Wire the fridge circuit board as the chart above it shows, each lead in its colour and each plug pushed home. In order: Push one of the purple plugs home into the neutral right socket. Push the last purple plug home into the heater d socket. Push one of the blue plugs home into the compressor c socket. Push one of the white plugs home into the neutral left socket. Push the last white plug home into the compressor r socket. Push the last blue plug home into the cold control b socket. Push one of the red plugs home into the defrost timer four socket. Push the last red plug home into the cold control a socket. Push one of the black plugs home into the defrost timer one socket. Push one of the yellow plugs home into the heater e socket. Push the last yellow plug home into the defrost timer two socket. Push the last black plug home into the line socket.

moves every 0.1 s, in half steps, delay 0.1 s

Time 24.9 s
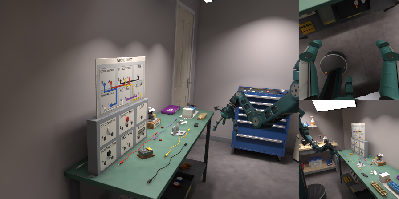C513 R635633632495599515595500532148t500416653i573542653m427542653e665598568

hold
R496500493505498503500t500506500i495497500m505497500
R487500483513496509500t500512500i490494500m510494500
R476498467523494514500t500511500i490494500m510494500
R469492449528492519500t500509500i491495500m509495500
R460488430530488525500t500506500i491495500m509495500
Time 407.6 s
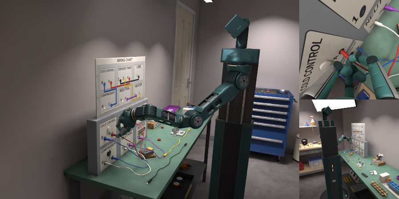C513 R460616549449583524574556464014t500529606i507504647m493504647e563593552

Ri511506498m489506498
R502500500i509505504m491505504
R499500502i502501506m498501506
Ri497498504m503498504
Ri497498504m504498504
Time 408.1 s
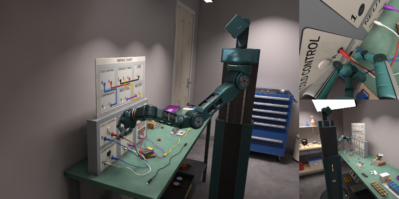C513 R460617548449583524575556464034t500529606i520512649m480512649e563593552

Ri498499503m502499503
hold
hold
hold
R515474494
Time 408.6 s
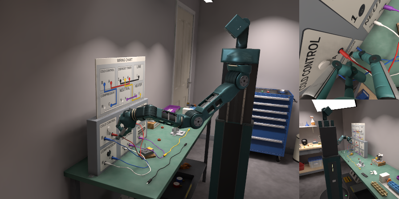C513 R460617548449583524575556464030t500529606i517510652m482510652e563593552

R533450492
R562444501503506503500
R587454517504512507500
R600474543504516509500
R601492565504520509500
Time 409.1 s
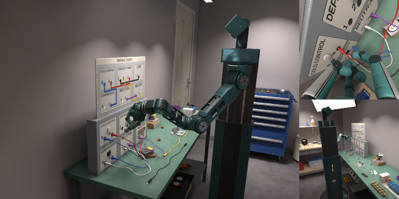C513 R478605552447580529569560460030t500529606i517510652m482510652e572603552

R600502576504524509500
R598504578504526507500
R598504578505528505500
R598504578505530503500
R596504577502530501500
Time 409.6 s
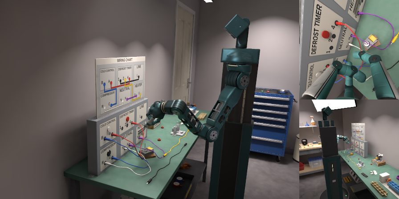C513 R502606570449575542556566450030t500529606i517510652m482510652e586614558

R596506579502532500500
R595506579502534500500
R595504579502534500500
R596504579502538500500
R596504579501540498500
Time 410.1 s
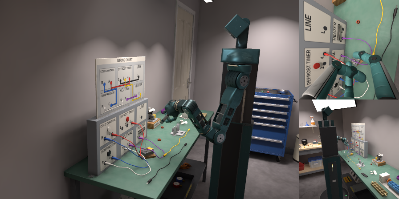C513 R531607593465575557536567435030t500529606i517510652m482510652e601622567

R595504579500544498500
R595504579500546498500
R595510579499550496500
R592522576499554496500
R576552563499550496500
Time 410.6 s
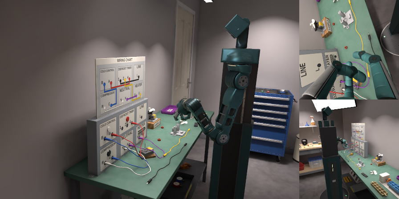C513 R557610614492576564507565424030t500529606i517510652m482510652e608624573

R557582547499540496500
R536606528500524498500
R519618512500512500500
R509618502
R504610499
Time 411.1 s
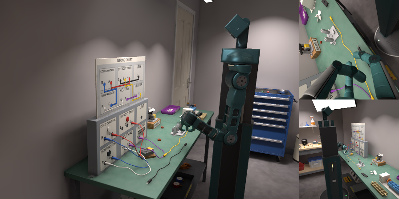C513 R567637621507576564492565424030t500529606i517510652m482510652e623626577

R502588500
R500560500
R500530500
hold
hold
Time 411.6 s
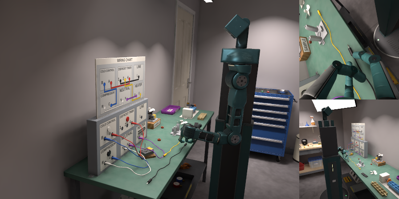C513 R567651621507576564492564424030t500529606i517510652m482510652e627626577

hold
R501508512
R502518524
R504526526
R505528521500502500500
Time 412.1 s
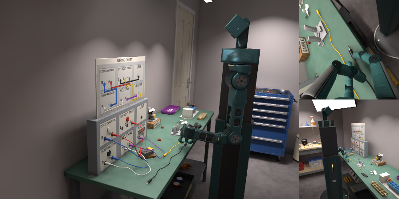C513 R567655625507577564492564424030t500529606i517510652m482510652e628626577

R503528514
R500526506
R500518502
Rm501500500
Rm500500501
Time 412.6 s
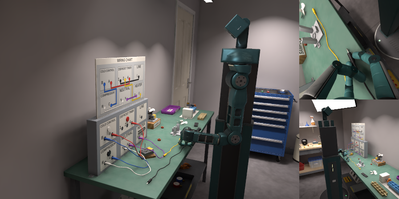C513 R568660627507576564491564424028t500529606i516509652m484509652e628626577

Ri502501502m499501502
Ri504502502m498501502
Ri505503503m496502503
R500504500i490494499m510494499
Ri479488488m522487485
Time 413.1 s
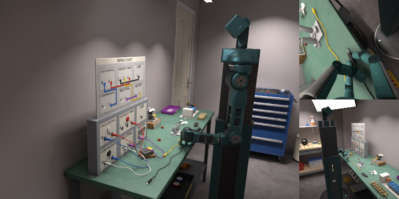C513 R568659627507576564491564424027t500529606i516509652m485509653e628626577

Ri481489488m521488485
Ri485492490m517492487
Ri485492491m513494492
Ri485492491m512495493
Ri485492491m512495493
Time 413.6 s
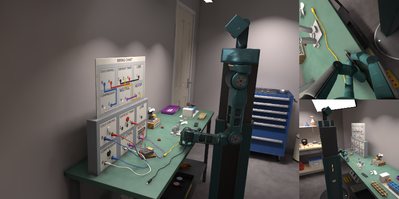C513 R568660627507577564492564424019t500529606i512507651m491505649e628626577

hold
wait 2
R500498500
R500494500
R500492500
R500492500
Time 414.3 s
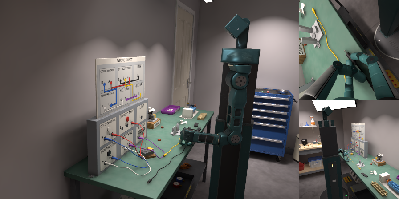C513 R568659627507577564492564424019t500529606i512507651m491505649e628626577

R500490500
R500484500
R500478500
R500476500
R500480500
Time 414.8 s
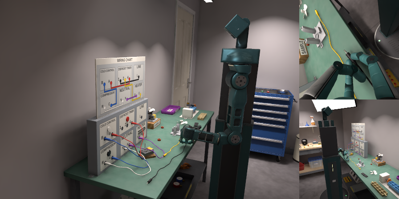C513 R568654627507577564492564424019t500529606i512507651m491505649e628626577

R500486500
hold
R500498500
hold
hold
R496472507502502500500
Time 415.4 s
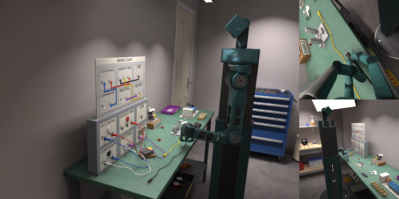C513 R568653627507577564492564424019t500529606i512507651m491505649e628626577

R489440515504504499500
R485412520510506498500
R483394523516504496500
R484384519519502495500
R485382514526502495500
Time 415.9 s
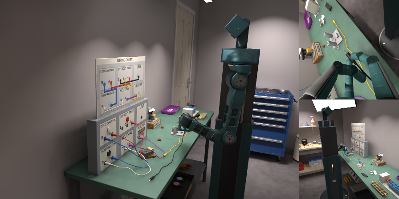C513 R564628632511570571491572431019t500529606i512507651m491505649e617626577

R485382508531502494500
R484380504533500492500
R484380500533496492500
R480386493531490494500
R464402472528478495500
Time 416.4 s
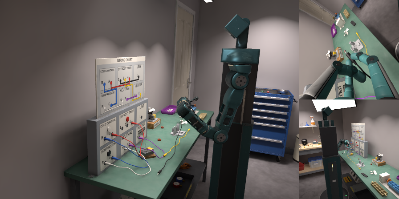C513 R560596633513546588497589454019t500529606i512507651m491505649e605624576

R447420445522468496500
R437446423512464499500
R434466410506462500500
R428480405502458500500
R427490407498456500500
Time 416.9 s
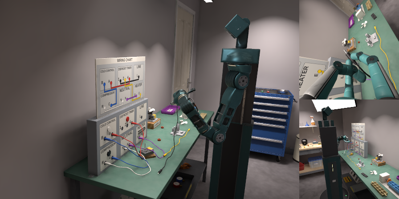C513 R542582613483537591512593465019t500529606i512507651m491505649e600622569

R423502410496452499500
R420512415493452498500
R417522418490452494500
R416532422490452492500
R416540429489454488500
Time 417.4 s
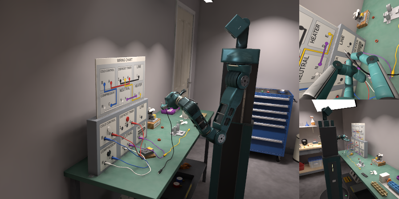C513 R520586589448543574530590468019t500529606i512507651m491505649e599621563

R415546433486454485500
R412552440483456484500
R410560449482458480500
R407566460481462476500
R406568470479466474500
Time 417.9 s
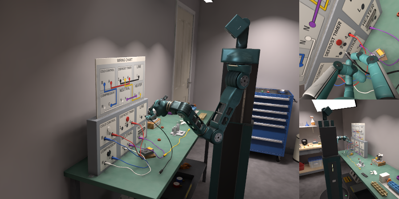C513 R495601573435562543556578472019t500529606i512507651m491505649e592618563

R407568484479472474500
R411562498480478476500
R428546510483486484500
R452530514492492492500
R476516512
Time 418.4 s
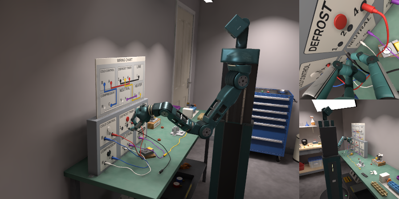C513 R476614571441578522573563473019t500529606i512507651m491505649e580613566

R493504506498500500500
hold
hold
hold
hold
